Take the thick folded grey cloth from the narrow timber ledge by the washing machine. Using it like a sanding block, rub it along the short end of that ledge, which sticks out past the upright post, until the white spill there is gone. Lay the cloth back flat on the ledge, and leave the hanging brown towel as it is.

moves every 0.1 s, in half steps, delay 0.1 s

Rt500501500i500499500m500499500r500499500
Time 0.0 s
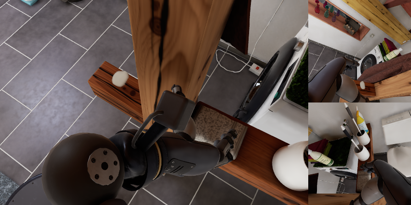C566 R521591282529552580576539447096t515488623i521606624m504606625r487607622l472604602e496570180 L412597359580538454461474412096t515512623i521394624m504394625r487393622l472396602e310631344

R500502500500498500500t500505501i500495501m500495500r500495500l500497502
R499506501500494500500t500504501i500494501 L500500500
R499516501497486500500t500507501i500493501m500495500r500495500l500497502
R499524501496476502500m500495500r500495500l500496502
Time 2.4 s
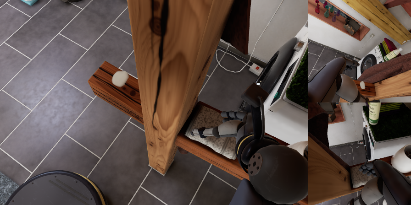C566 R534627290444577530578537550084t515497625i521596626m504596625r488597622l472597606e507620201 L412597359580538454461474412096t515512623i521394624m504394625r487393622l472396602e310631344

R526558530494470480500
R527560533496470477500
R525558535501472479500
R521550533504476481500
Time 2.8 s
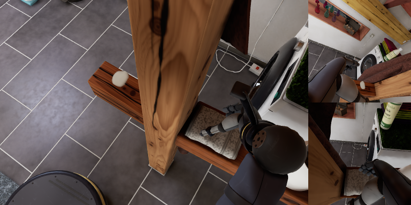C566 R541642298451586514568528568084t515497625i521596626m504596625r488597622l472597606e508625213 L412597359580538454461474412096t515512623i521394624m504394625r487393622l472396602e310631343

R516538526504482484500
R510524518502488489500
R505512510501494493500
hold
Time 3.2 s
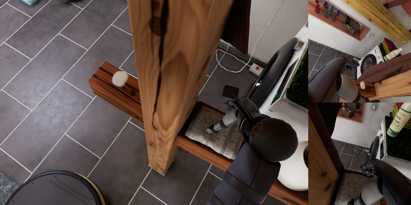C566 R544648302457590510562521575084t515497625i521596626m504596625r488597622l472597606e507627216 L412597359580538454461474412096t515512623i521394624m504394625r487393622l472396602e310631344

hold
hold
hold
hold
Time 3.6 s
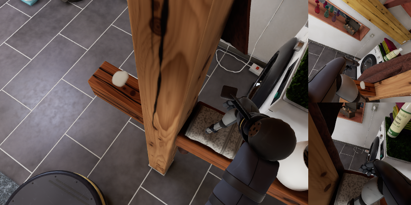C566 R544648302458590510562521575084t515497625i521596626m504596625r488597622l472597606e507627216 L412597359580538454461474412096t515512623i521394624m504394625r487393622l472396602e310631344

hold
R499498499
hold
hold
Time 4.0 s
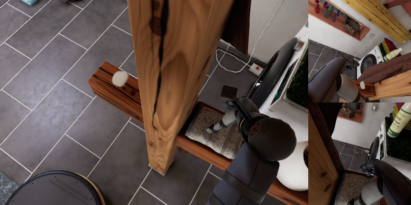C566 R544648302458590510563521575084t515497625i521596626m504596625r488597622l472597606e507627216 L412597359580538454461474412096t515512623i521394624m504394625r487393622l472396602e310631344

R499500501
R503508506501498501500
R505520510501496501500
R506534511500496503500
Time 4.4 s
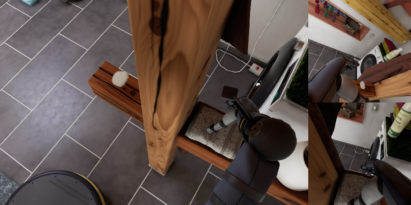C566 R544649302457590511562521576084t515497625i521596626m504596625r488597622l472597606e507627217 L412597359580538454461474412096t515512623i521394624m504394625r487393622l472396602e310631344

R507544510499496501500
R504548507
R500544500
R493530488501500499500
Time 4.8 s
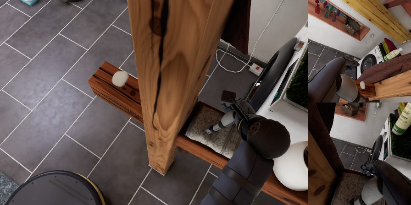C566 R545658304456589509560522577084t515497625i521596626m504596625r488597622l472597606e506629219 L412597359580538454461474412096t515512623i521394624m504394625r487393622l472396602e310631344

R488514478
R484508471
R482506469e496508466
R485504472l499497502
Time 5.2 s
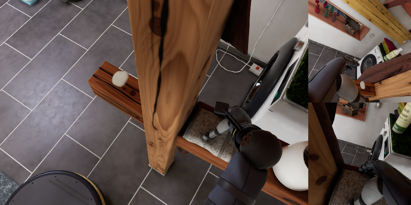C566 R543661299457590510560520578084t515497625i521596626m504597625r488598621l473600605e505632212 L412597359580538454461474412096t515512623i521394624m504394625r487393622l472396602e309631343

R488504478r499498500l499496502
R494498489r499497500
R500488500l498496502
R502474504
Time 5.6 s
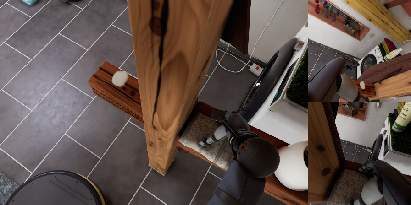C566 R541660297457590510560520578084t515497625i521596626m504596625r487597621l472597606e505632209 L412597358580538454461474412096t515512623i521394624m504394625r487393622l472396602e309631343

R500460503t500502500i500497500m500496500r500495500l500496502
R496454496504500496500t500509500i500491500m500495500r501494500l501495502
R492458485509502487500i500496500m500495500r501494500
R489472473516502480500t500502499i500497500m500495500r500496500
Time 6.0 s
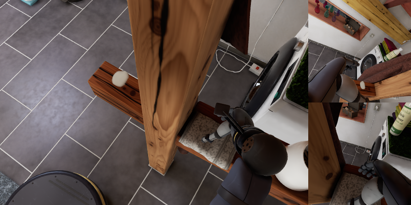C566 R541652297459590511560518578074t515503625i521590626m504592625r487591621l472592608e506629209 L412597359580538454461474412096t515512623i521394624m504394625r487393622l472396602e309631343

R485484467519502474500t500501499i500498500m500496500
R483490468518504475500t500501500i500499500m500499500
R485494472518504478500t500515500i500493500m500496500e483474421
R485498475516502480500t500503500i500500499m500499500e479486434
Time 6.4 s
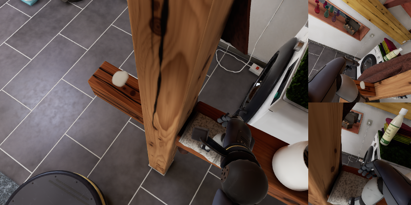C566 R539649291476594524564496577068t515506625i521589626m504589625r487588621l472590609e504624191 L412597358580538454461474412096t515512623i521394624m504394625r487393622l472396602e309631343

R485502475513502480500t500511500i500495500m500496500e474506443
R485502472514504480500t500493500i500502500m500501500e467528450
R486504468516506477500t500494500e456556456
R488506464518506473500
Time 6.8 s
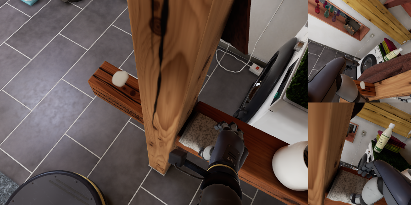C566 R536649286492593536563477574060t515511625i521586626m504586625r487588621l472590609e498625178 L412597359580538454461474412096t515512623i521394624m504394625r487393622l472396602e309631344

R486508462519506471500
R486510465519508471500
R488516469519510471500e428566471
R489520476519508471500e431550471
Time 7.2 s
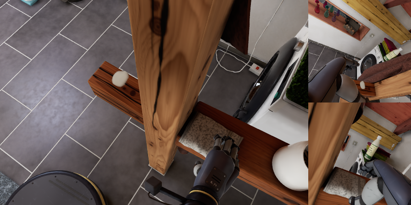C566 R534651278517585550558450564066t515507625i521587626m504588625r487588621l472590609e480646168 L412597359580538454461474412096t515512623i521394624m504394625r487393622l472396602e310631344

R491526480519508471500e433546478
R494532486520510472500e428556492
R496536493519510474500e425566512
R497538500516508477500e430564525
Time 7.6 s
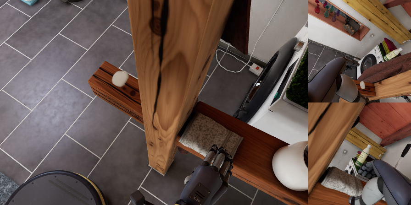C566 R534656275535573559551432553066t515507625i521587626m504588625r487588621l472590609e469654166 L412597358580538454461474412096t515512623i521394624m504394625r487393622l472396602e310631344

R499534504512506481500
R500522503508504488500
R501512501505502494500
R500504500503502497500
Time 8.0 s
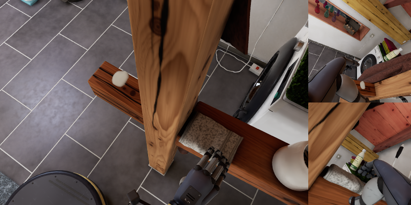C566 R534661276546562563544422545066t515507625i521587626m504588625r487588621l472590609e456666171 L412597359580538454461474412096t515512623i521394624m504394625r487393622l472396602e310631344

hold
hold
R501500501
R502504504500496500500
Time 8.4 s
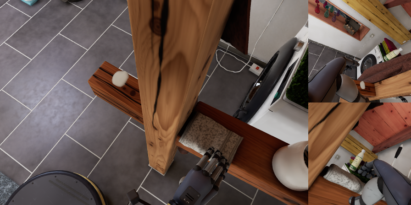C566 R534662276547562563544422544066t515507625i521587626m504588625r487588621l472590609e455666171 L412597359580538454461474412096t515512623i521394624m504394625r487393622l472396602e310631343

R503510508500492500500
R508516518500488500500
R514520526500486500500
R515516531499490499500
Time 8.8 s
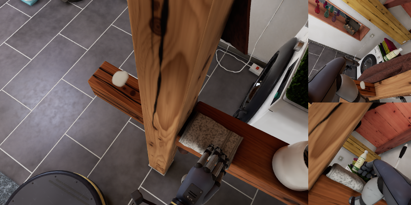C566 R535664279543562566540422547066t515507625i521587626m504588625r487588621l472590609e460663170 L412597359580538454461474412096t515512623i521394624m504394625r487393622l472396602e310631343

R516508529500494500500
R515502528
R512500522t500503500i500497500m500496500r500496500l500496500
R505498513t500508500i500496500m500498500
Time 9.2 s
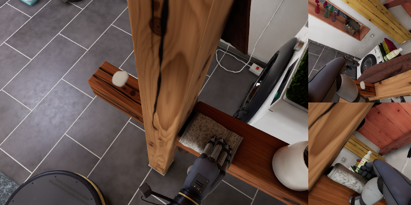C566 R538666285540562568538422549066t515507625i521587626m504587625r487588621l473590609e468660173 L412597359580538454461474412096t515512623i521394624m504394625r487393622l472396602e310631343

R500496500t500502500i500498500m500497500l500498500
R496492496t500503500i500496500m500496500r500496500l500497500
R497490494t500509499i500495499r500494500l500494500
R498490496t500502500i500498500r500497500l500497500
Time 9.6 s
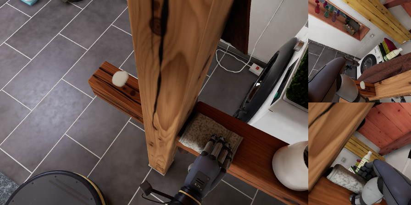C566 R539665286540562567538422549056t515511625i521582626m504583625r487583621l473585609e469661174 L412597359580538454461474412096t515512623i521394624m504394625r487393622l472396602e310631344

R497492497t500504500i500495500m500495500r500495500l500496500
R497492497t500503500i500495500m500495500r500495500l500496500
R499492499i500495500m500495500l500495500
R499492499t500504500i500495500m500495500r500495500l500495500
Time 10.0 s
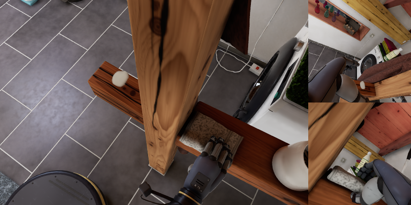C566 R538663285540562568538422549045t515517624i521576625m504577625r487576621l473579609e469660173 L412597359580538454461474412096t515512623i521394624m504394625r487393622l472396602e310631344

R500494500t500504500i500495500m500495500r500495500l500495500
Rt500504500i500495500m500495500r500495500l500495500
R501498501t500504500i500495500m500495500r500495500l500495500
R501500501t500504500i500495500m500495500r500495500l499495500
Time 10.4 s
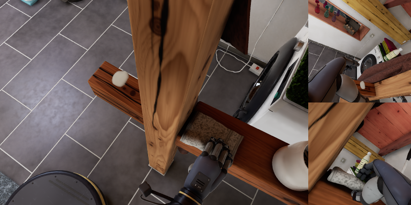C566 R538662285540562567538422549035t515521624i521571625m504571625r487570621l473573609e469660173 L412597359580538454461474412096t515512623i521394624m504394625r487393622l472396602e310631344

R500500503t500504500i500496500m500495500
R500500503t500505500l500498500
Rt501512497i500495499m500497499r500496500l500496500
Rt502524493i500489497m500495498
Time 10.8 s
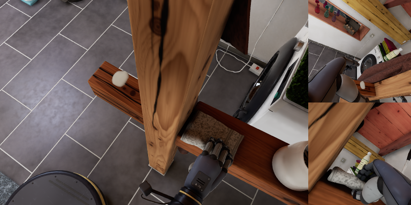C566 R538662286540562567538422549029t515524625i521567625m504568626r487566621l472568609e469660173 L412597359580538454461474412096t515512623i521394624m504394625r487393622l472396602e310631344

R500500500t503533487i499483494m500491496r501496499
Rt503537484i499479492m500489495r501494498
R500498500i499478492m500488495r501493498
R500488500t503537483i500476491m501486495l500498500
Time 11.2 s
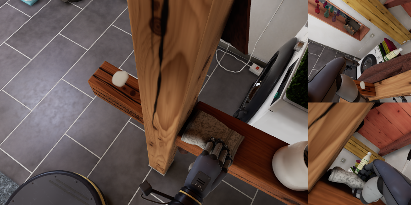C566 R539662286540562567538422549024t516528624i520567625m504567625r488565622l472565609e469660173 L412597359580538454461474412096t515512623i521394624m504394625r487393622l472396602e310631343

R500476500
R499456499t502537483m501487495
R499440499
R500434500
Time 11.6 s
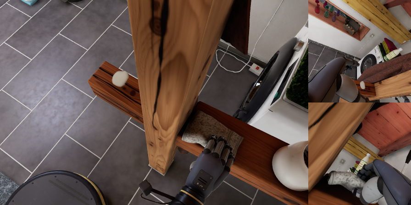C566 R539655286540562568538422549024t517528624i522567625m505567625r488565622l472563609e471659173 L412597359580538454461474412096t515512623i521394624m504394625r487393622l472396602e310631344

R500436500
R499450501
R499468501
R500484500
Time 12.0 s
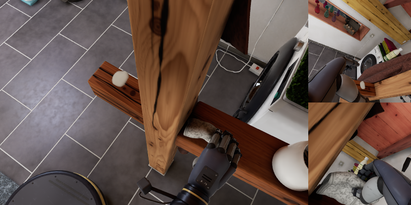C566 R538644286540562567539422549024t517528624i522567625m505567625r488565622l472563609e475655173 L412597359580538454461474412096t515512623i521394624m504394625r487393622l472396602e310631344

Rt500537483
hold
R499500499
R498500496501500499500
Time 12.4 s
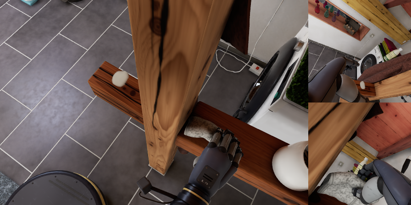C566 R539642286540562567538422549024t517528624i522567625m505567625r488565622l472563609e476654173 L412597359580538454461474412096t515512623i521394624m504394625r487393622l472396602e310631344

R495500487504498498500
R491502475507498498500
R481504450514498500500
R469506427521496501500
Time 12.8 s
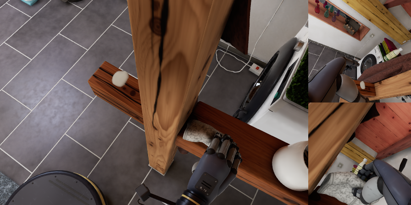C566 R537643282540559570537419546024t517528624i522567625m505567625r488565622l472563609e474654170 L412597359580538454461474412096t515512623i521394624m504394625r487393622l472396602e310631344

R452508417523490502500
R435508426524484503500
R421508464520476508500
R411508507513472512500
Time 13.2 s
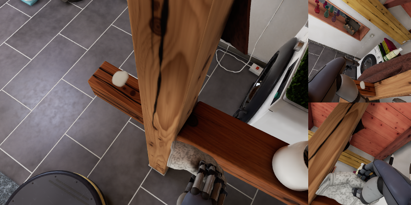C566 R525644266532547583536413535024t517528624i522567625m505567625r488565622l472563609e461644152 L412596358580538454461474412096t515512623i521394624m504394625r487393622l472396602e310631344

R409508535509468514500t499537484r501493498
R411506551509468514500
R413502555507468512500
R416498558505470510500
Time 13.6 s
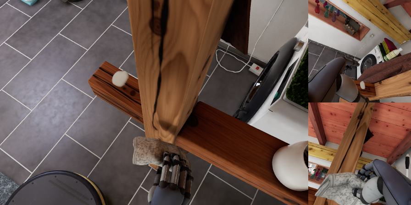C566 R505645274508542590536414537024t516528624i522567625m505567625r488565622l472563609e463637149 L412597359580538454461474412096t515512623i521394624m504394625r487393622l472396602e310631343

R416496561500472506500
R416494564496476502500
R416490564493480496500
R419490566493482493500
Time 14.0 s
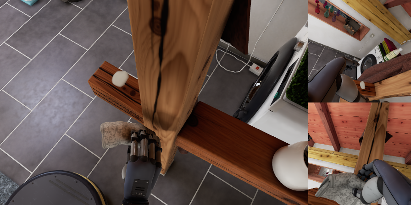C566 R486644288489543590531416544024t516527624i522566625m505567625r488565622l472563609e471639155 L412597359580538454461474412096t515512623i521394624m504394625r487393622l472396602e310631344

R427492574491484492500
R439494585491488492500
R456494596493492490500
R472496603494496489500
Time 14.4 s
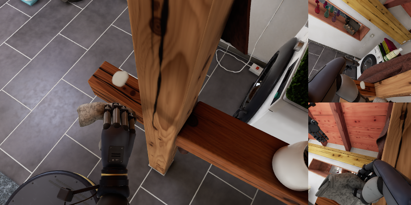C566 R471643305482549586521417552024t516527624i522566625m505567625r488565622l472563609e475653170 L412597358580538454461474412096t515512623i521394624m504394625r487393622l472396602e310631344

R484500605495500490500
R493502606498502490500
R502502609498504490500
R508506603497506492500
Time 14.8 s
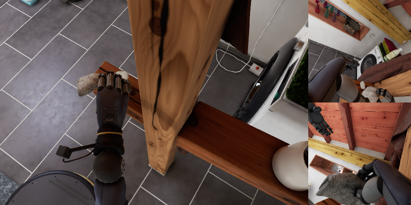C566 R468643327486552584514417554024t516527624i522566625m505567625r488565622l472563609e477666196 L412597359580538454461474412096t515512623i521394624m504394625r487393622l472396602e310631344

R508522582496506493500
R506542552494504495500
R502554518494504497500
R500556494494502500500
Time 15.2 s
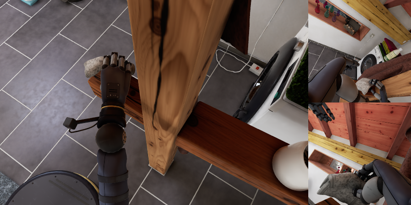C566 R469650342491556582512418557024t516527624i522566625m505567625r488565622l472563609e475670214 L412597359580538454461474412096t515512623i521394624m504394625r487393622l472396602e310631344

R498552487
R498544487496500502500
R498538490496500502500
R498528493496500502500
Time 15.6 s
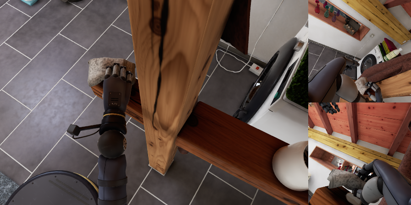C566 R469661340491558581513420559024t516527624i522566625m505567625r488565622l472563609e473671210 L412597359580538454461474412096t515512623i521394624m504394625r487393622l472396602e310631343

R498516496
hold
hold
Rr500491497l501497499
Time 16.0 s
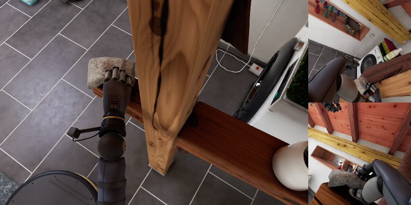C566 R468663339491559580513421560024t515527624i522566625m505567625r488566622l472564609e472671209 L412597358580538454461474412096t515512623i521394624m504394625r487393622l472396602e309631343

hold
R509508503
R513508501
R516510498
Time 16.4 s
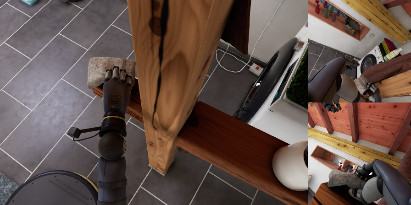C566 R468663339491559580513421559025t515527624i522566625m505567625r488566622l473562609e473671209 L412597358580538454461474412096t515512623i521394624m504394625r487393622l472396602e309631343

R515510495r501492497l500499500
R513510495
R508510497
R496510502
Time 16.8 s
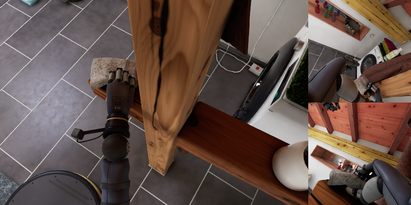C566 R471663338491559580513421560025t515527624i522566625m505567625r488566621l473563609e475670207 L412597358580538454461474412096t515512623i521394624m504394625r487393622l472396602e310631344

R485510508r500493497
R469508512
R457506517
R458506516t503538484r500494498
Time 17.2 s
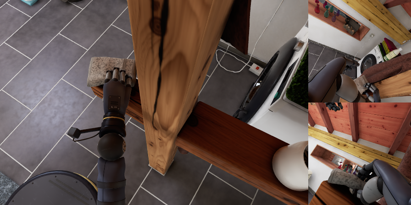C566 R467664340492559580513421560025t514526624i521565625m504567625r488567621l473565609e471672209 L413597358580538454461474412096t515512623i521394624m504394625r487393622l472396602e310631344

R468508511
R489508498 L500500500
R508508486
R526510472
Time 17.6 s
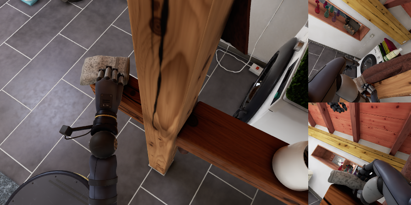C566 R463664340492559580513421560025t514526624i521565625m504567625r488567621l473565609e466675211 L412597359580538454461474412096t515512623i521394624m504394625r487393622l472396602e309631344

R538510465t504539483r500494498l499496500
R539510468
R529510475t505539483i498479492
R508510488 L501500501
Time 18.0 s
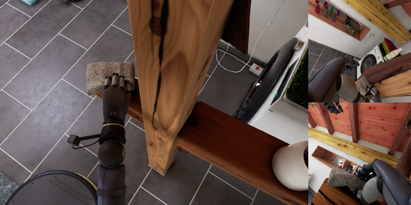C566 R469665334491559581512420559025t513526624i521565625m504567625r489568621l473567610e473670202 L412597358580538454461474412096t515512623i521394624m504394625r487393622l472396602e310631343

R489510503
R471510511t506539483r499494498l498494499
R458510515
R458510515
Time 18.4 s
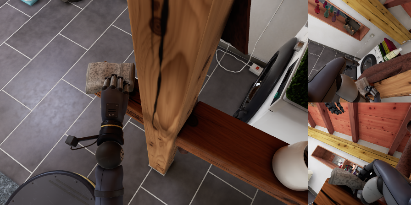C566 R465665335492559581513420559025t513526624i519565625m504567625r488567620l473566610e468673204 L413596358580538454461474412096t515512623i521394624m504394625r487393622l472396602e310631344

R465510511497500503500 L499502501
R487510499
R508512486t507539483r500495499
R526512472
